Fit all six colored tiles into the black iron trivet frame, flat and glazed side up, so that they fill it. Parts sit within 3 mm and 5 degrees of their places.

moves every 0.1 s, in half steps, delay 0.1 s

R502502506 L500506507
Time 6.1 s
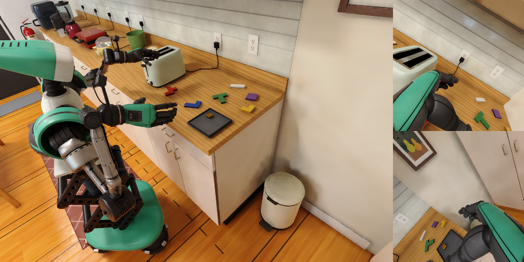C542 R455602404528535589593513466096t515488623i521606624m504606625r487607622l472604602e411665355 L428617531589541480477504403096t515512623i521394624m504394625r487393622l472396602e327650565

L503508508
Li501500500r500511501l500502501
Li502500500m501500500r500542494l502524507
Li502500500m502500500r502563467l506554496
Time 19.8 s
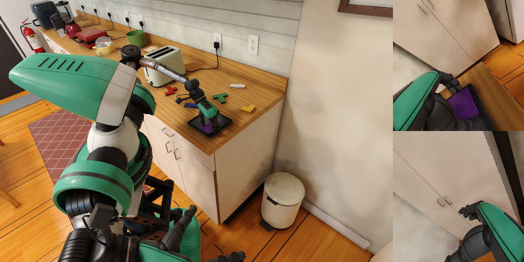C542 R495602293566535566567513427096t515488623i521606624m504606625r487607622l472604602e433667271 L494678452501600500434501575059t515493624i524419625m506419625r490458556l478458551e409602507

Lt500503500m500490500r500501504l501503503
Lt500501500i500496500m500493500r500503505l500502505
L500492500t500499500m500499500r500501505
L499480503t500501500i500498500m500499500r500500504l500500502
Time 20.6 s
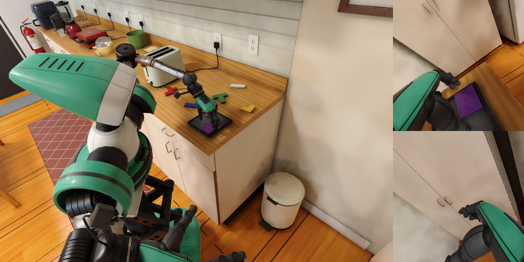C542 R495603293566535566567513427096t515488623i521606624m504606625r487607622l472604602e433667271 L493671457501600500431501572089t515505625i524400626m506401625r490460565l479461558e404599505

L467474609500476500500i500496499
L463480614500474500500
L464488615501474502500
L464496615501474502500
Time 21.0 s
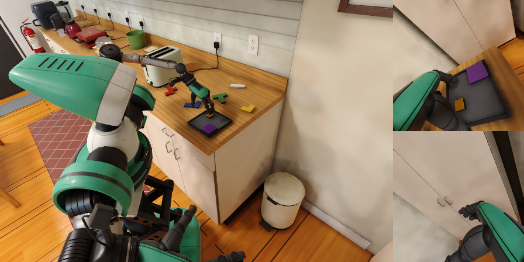C542 R495602293566535566567513427096t515488623i521606624m504606625r487607622l472604602e433667271 L486665480501600500419501558096t515512623i524395625m507395625r490459566l478461559e388596498

L464504615501474502500
L463512614501474502500
L465516606501476502500
L471518594500480500500e494504499
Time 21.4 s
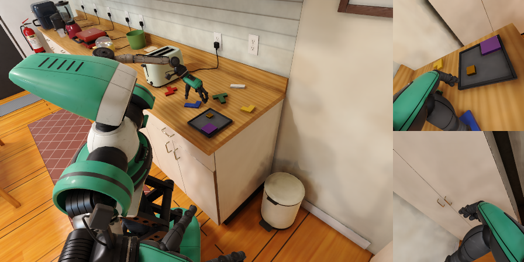C542 R495603293566535566567513427096t515488623i521606624m504606625r487607622l472604602e433667271 L478667504500600500409500542096t515512623i524395625m507395625r490459566l478461559e381597494

L479516569500484500500e499502503
L487512545501490502500
L493506522
L497502507
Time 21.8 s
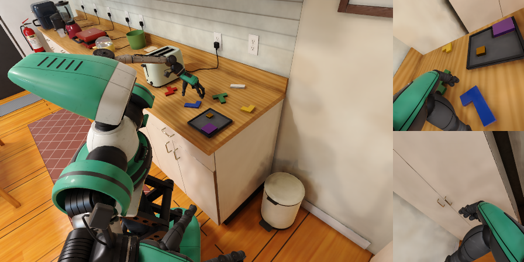C542 R495602293566535566567513427096t515488623i521606624m504606625r487607622l472604602e433667271 L474670517500600499405500533096t515512623i524395625m507395625r490459566l478461559e380598495

hold
hold
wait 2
L500500500500498500500
L502500499
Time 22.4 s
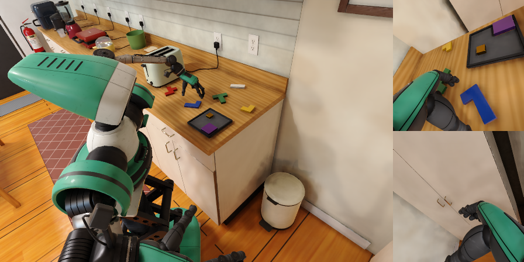C542 R495602293566535566567513427096t515488623i521606624m504606625r487607622l472604602e433667271 L474670518500600500405500533096t515512623i524395625m507395625r490459566l478461559e380598495

hold
L502498499
hold
hold
L496508493
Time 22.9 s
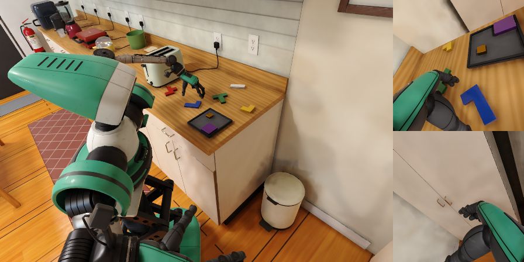C542 R495602293566535566567513427096t515488623i521606624m504606625r487607622l472604602e433667271 L474670517500600500405500532096t515512623i524395625m507395625r490459566l478461559e380598495

L493520486
L489530481
L488536479
L492536484
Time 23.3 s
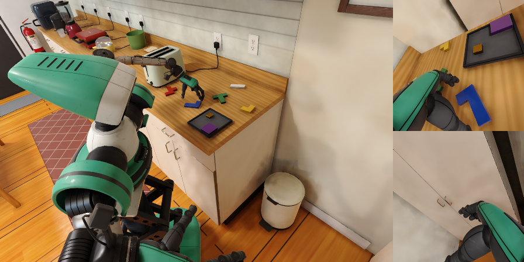C542 R495602293566535566567513427096t515488623i521606624m504606625r487607622l472604602e433667271 L473674515500600500405500532096t515512623i524395625m507395625r490459566l478461559e379598494

L497532492
L501526497502502499500
L500520500t500493501i500503501m500502500
L500512500500500500500t500488501i500508501m500508500
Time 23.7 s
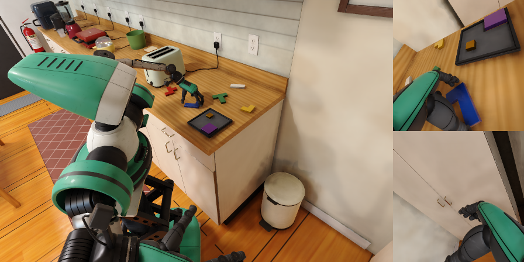C542 R495602293566535566567513427096t515488623i521606624m504606625r487607622l472604602e433667271 L472680513500600500405500532096t515512623i524395625m507395625r490459566l478461559e379600495

L500506500t500485501i500512501m500512500
Lt500488500i500511500m500512500
Lt500502500i500497500m500512500
Lt500495501i499502501m500502501
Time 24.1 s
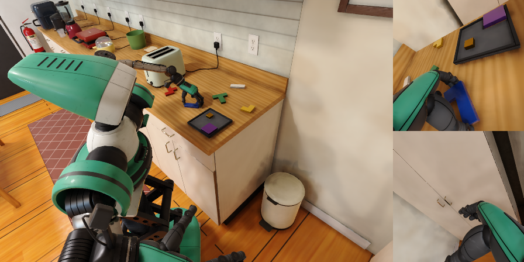C542 R495603293566535566567513427096t515488623i521606624m504606625r487607622l472604602e433667271 L472682513500600500405500532085t515502624i524402625m506401625r490459566l478461559e379600495

Lt500488501i499506501m500504500r500500498l501500498
Lt500479501i499509501m500505500r500500497
Lm500507500l501500497
L500502500t501482501i500508501r500500497
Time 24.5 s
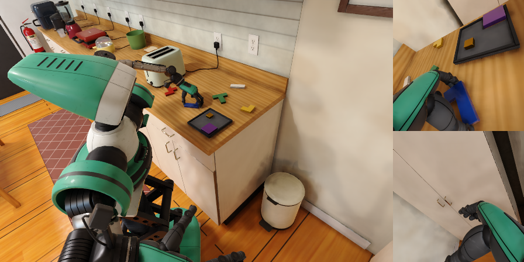C542 R495602293566535566567513427096t515488623i521606624m504606625r487607622l472604602e433667271 L472682513500600500405500532084t515502624i524402625m506402625r490459564l479461558e379600495

Lt501483501r500500497l501500498
Ll500500498
Lr500500497l500500498
L500496500
L500484500r500499497l500499498
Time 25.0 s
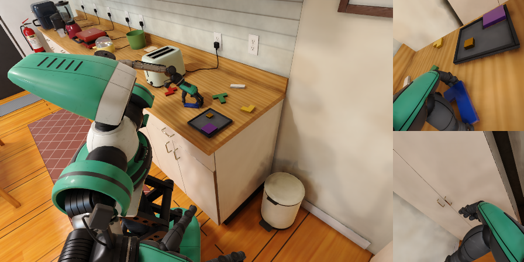C542 R495603293566535566567513427096t515488623i521606624m504606625r487607622l472604602e433667271 L472682513500600500405500532084t515501624i524402625m507402625r490460560l479461554e379600495

L500466500
L499450498
L500444493500512500500r500499498l500499499
L500448486500534500500
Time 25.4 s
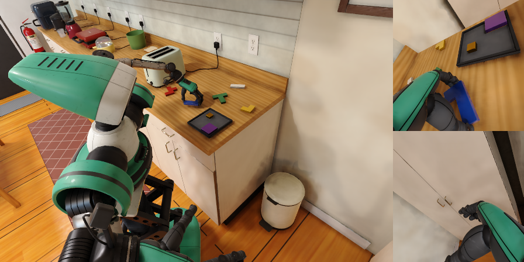C542 R495602293566535566567513427096t515488623i521606624m504606625r487607622l472604602e433667271 L472676513500600500405500532084t515501624i524402625m507402625r490459558l479460552e378599493

L503460479500554500500e513518515
L507472474498566501500r499499499l500499499
L512480475498570501500
L516486477500572500500
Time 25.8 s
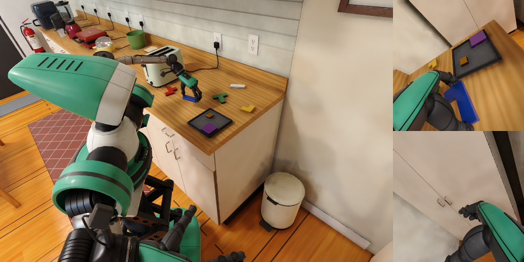C542 R495603293566535566567513427096t515488623i521606624m504606625r487607622l472604602e433667271 L472667509500600500422500562084t515501624i524402625m507402625r490458556l478459551e380602496

L519492478500574500500
L523496477500574500500
L527502475501572502500
L530506473501572502500
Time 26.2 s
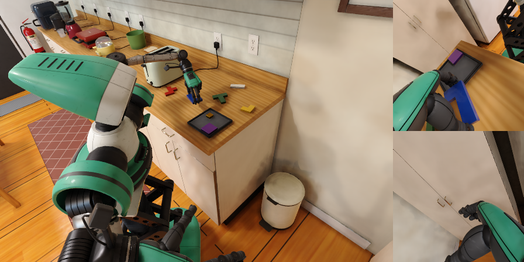C542 R495602293566535566567513427096t515488623i521606624m504606625r487607622l472604602e433667271 L476665504501600500464500593084t515501624i524402625m507402625r490457556l478458551e392608504

L532508469501572502500
L533510463500572500500
L534514461500570500500
L534516458501570502500
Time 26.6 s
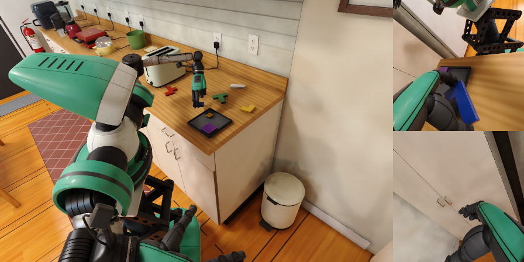C542 R495602293566535566567513427096t515488623i521606624m504606625r487607622l472604602e433667271 L482667497501600500517500599084t515501624i524402625m507402625r490457556l478458551e409614509

L535516455501568502500
L534516453501566502500
L526514461500554500500
L517510472500536500500
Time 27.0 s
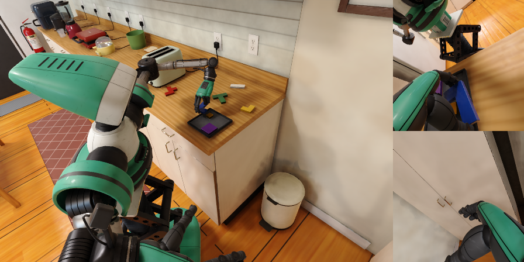C542 R495603293566535566567513427096t515488623i521606624m504606625r487607622l472604602e433667271 L489671488500600500562500578084t515501624i524402625m507402625r490457556l478458551e426621510

L509504484500518500500
hold
L500498500500502500500
hold
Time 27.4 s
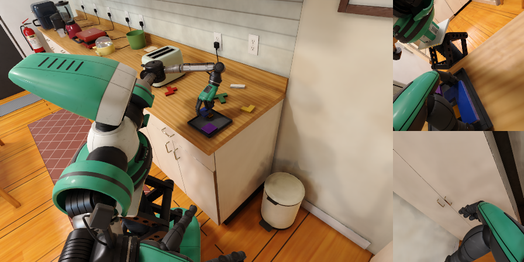C542 R495602293566535566567513427096t515488623i521606624m504606625r487607622l472604602e433667271 L492672484500600500575500566084t515501624i524402625m507402625r490457556l478458551e432624509

hold
L503508501
L503516501499500498500
L501518502
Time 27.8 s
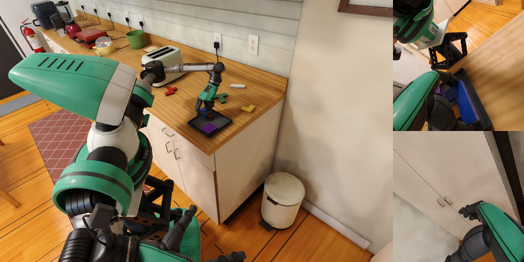C542 R495602293566535566567513427096t515488623i521606624m504606625r487607622l472604602e433667271 L492673484500600500575500566084t515501624i524402625m507402625r490457556l478458551e433624509

L501514502
L500514500
L500514500
hold
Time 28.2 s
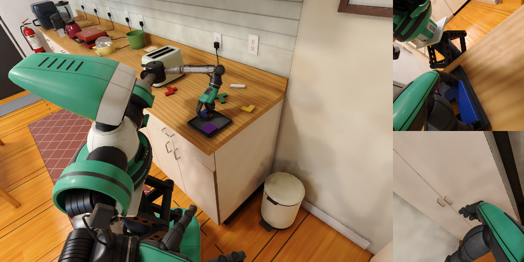C542 R495602293566535566567513427096t515488623i521606624m504606625r487607622l472604602e433667271 L493676484501600499575500566084t515501624i524402625m507402625r490457556l478458551e433625509

L501502502t502484501i499509502m499508501
hold
hold
hold
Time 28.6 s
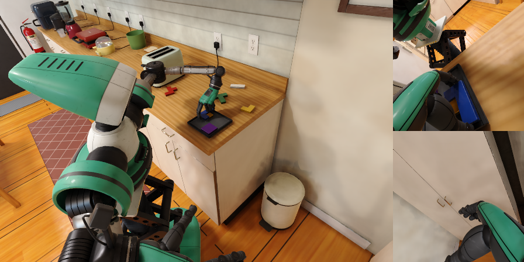C542 R495602293566535566567513427096t515488623i521606624m504606625r487607622l472604602e433667271 L493678485501600499575500566084t515501624i524401625m506401625r490457556l478458551e433625509

Lt500492501i500505501m500504500
L500498500501500502500t499500500i501500500m501500500
Lt500501500i500499500m500499500
Lt500501500i500498500m500498500
Lt500502500i500498500m499498500
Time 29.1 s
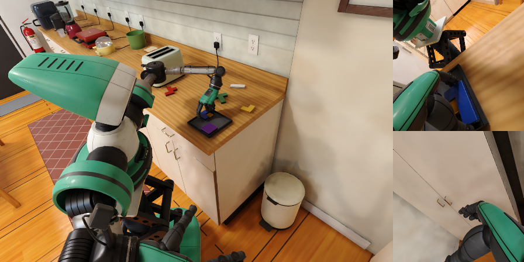C542 R495602293566535566567513427096t515488623i521606624m504606625r487607622l472604602e433667271 L493678485500600500575500566087t515502624i524400625m507400625r490457556l478458551e433625509

Lt500502500i500498500m500497500
L500500500t500507499i500497499m500495500r500500503l500501503
Li500499500m500498500r500501504
Lr500502507l501502506
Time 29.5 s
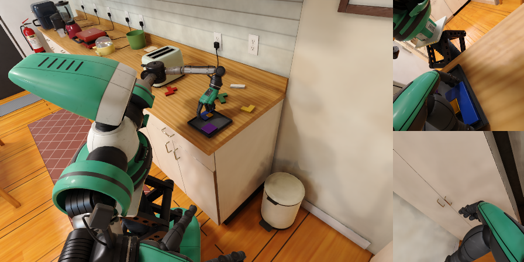C542 R495602293566535566567513427096t515488623i521606624m504606625r487607622l472604602e433667271 L493677485500600500575500566094t515506624i524397625m506396625r490457556l478458551e433625509

L500490500l501501503
L500478500502498499500t500497501i500501500m500501500r500501506l501501505
L510468501502486499500t500491501i500507500m500506500
L522466500500466500500i500511500m500512500
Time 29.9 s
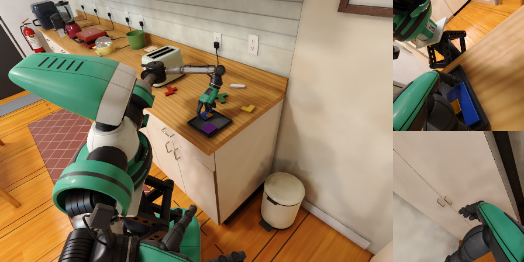C542 R495603293566535566567513427096t515488623i521606624m504606625r487607622l472604602e433667271 L493676485500600500575500566096t514510623i524397625m506396625r490460564l478460557e433625509

L535470498498448501500i500510500m500512500
L543478500498434501500t500496500i500505500m500505500
L546484500499428498500t500498500i500501500
L544486502499426498500t501492501i500503500m500502500r500500499l500500499
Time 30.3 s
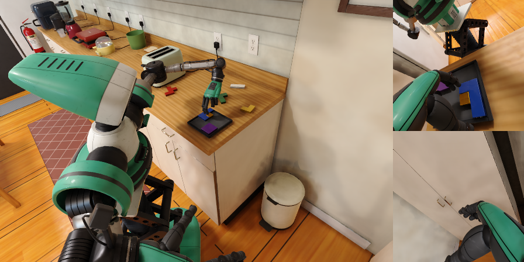C542 R495603293566535566567513427096t515488623i521606624m504606625r487607622l472604602e433667271 L499670484499600500548500588077t515500624i524409625m506408625r490460566l479461559e434624509

L542486501499426498500t500498500i500501500m500502500r501500500l500501500
L540488502499426498500t500495500i500502500m500503500r500500499l501500500
L539490500501426497500t500501499i500499500m500501500r500500501l500500501
L539492500501426497500
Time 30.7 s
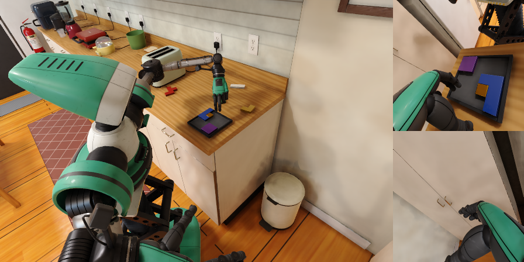C542 R495602293566535566567513427096t515488623i521606624m504606625r487607622l472604602e433667271 L509667485499600500497500600070t515496625i524410625m506410625r490460566l479461559e430622510

L537492502499428498500t500502500m500499500
L536494503499430498500
L533496502499434498500
L529498504502438499500
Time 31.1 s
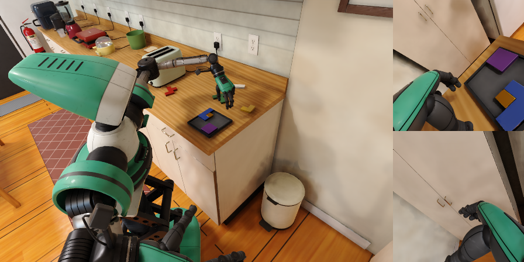C542 R495602293566535566567513427096t515488623i521606624m504606625r487607622l472604602e433667271 L517665485500600500447500585072t515497624i524410625m506410625r490460566l478461560e424620510

L528498503502442499500
L527498504501446497500
L524498503499452498500
L522500504499454498500
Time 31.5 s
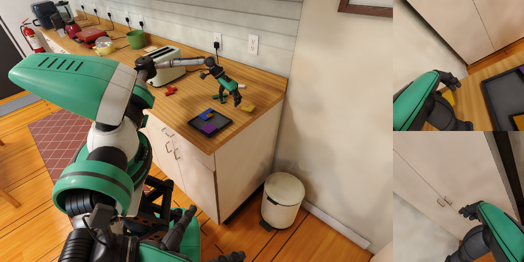C542 R495603293566535566567513427096t515488623i521606624m504606625r487607622l472604602e433667271 L523665486500600500417500555072t515497624i524410625m506409625r490460566l478461560e421618510

L521500503502456499500
L521500503502456499500
L523500502499456498500
L522502504499456498500
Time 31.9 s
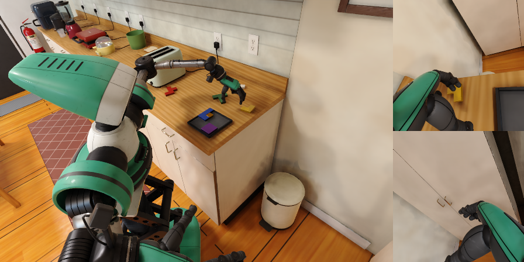C542 R495602293566535566567513427096t515488623i521606624m504606625r487607622l472604602e433667271 L527665486500600500403500525072t515497624i524410625m506409625r490460566l478461560e422618510

L523504506500456500500
L524504508500452500500
L527504508500448500500
L530504509500446500500
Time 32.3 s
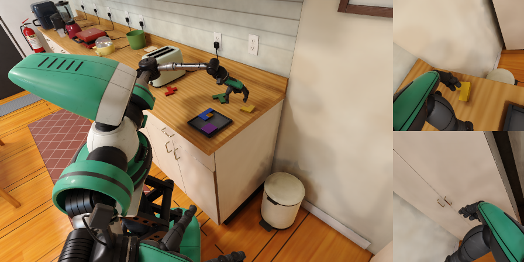C542 R495602293566535566567513427096t515488623i521606624m504606625r487607622l472604602e433667271 L533666488500600500400500492072t515497624i524410625m506409625r490460566l478461560e427621510

L534506511500440500500e552526492
L538508513500434500500e567524484
L540510517500432500500
L540514517500434500500
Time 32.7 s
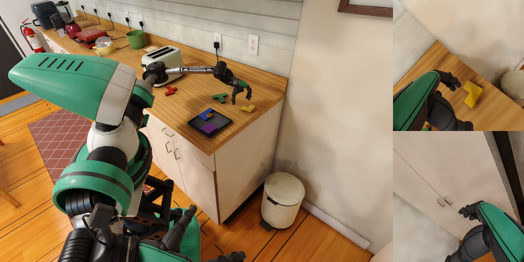C542 R495602293566535566567513427096t515488623i521606624m504606625r487607622l472604602e433667271 L540667490500600499413500451072t515497624i524410625m506409625r490460566l478461560e437626508

L533512514501448502500
L524508510501464502500
L512504507501480502500
hold
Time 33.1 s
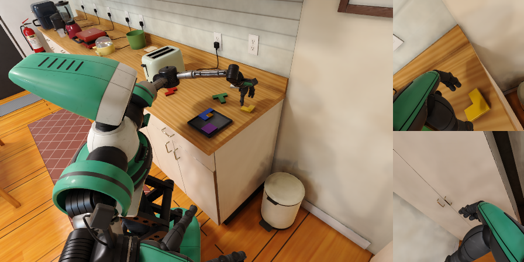C542 R496603293566535566567513427096t515488623i521606624m504606625r487607622l472604602e433667271 L547670493500600500437500422072t515497624i524410625m506409625r490460567l478461560e450631503

hold
hold
L504510495
L511522491
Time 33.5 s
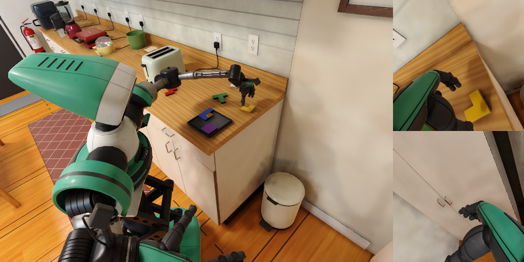C542 R495602293566535566567513427096t515488623i521606624m504606625r487607622l472604602e433667271 L547670493500600500440500420072t515497624i524409625m506409625r490460566l478461560e452631502

L517532486
L519538485501500497500
L513538487
L506532494
